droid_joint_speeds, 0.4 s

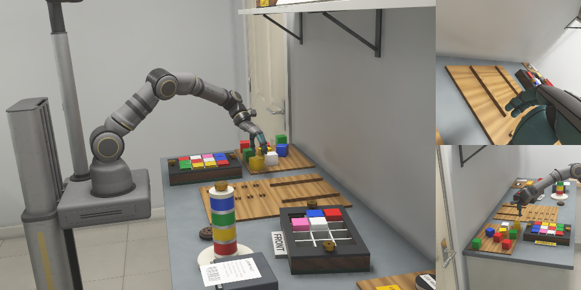R joints -9 43 21 76 117 -79 -58, 577 72 1010, 12 -13 -98, 29 -94 17, 62, tips 13 2 105, 18 76 106, 3 76 105. Torso joints 594. Base. Camera 221 -1433 1493, 13 95 -28, 99 -16 -7

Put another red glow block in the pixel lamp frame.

[-0.29, 0.13, 0.21, -0.17, -0.24, 0.25, -0.48, 0.23, 0.000, 0.000, 0.000, 0.000, 0.000, 0.000, 0.000, 0.000, 0.000, 0.000, 0.000, 0.000, 0.000]
